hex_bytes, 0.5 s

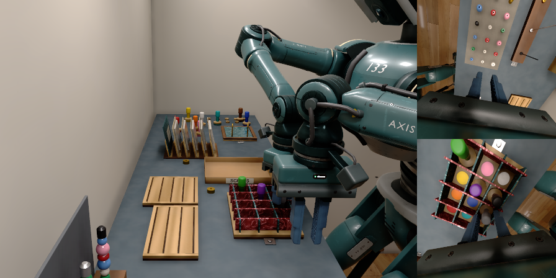R 182 401 789, 0 100 0, 74 0 67, 32. L 155 314 493, -1 100 0, -100 -1 -3, 20. Base. Camera 466, 1 32 95, 100 -2 0

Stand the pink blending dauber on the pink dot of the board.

A489035B87F1812875B64800800800800800800D12800800800
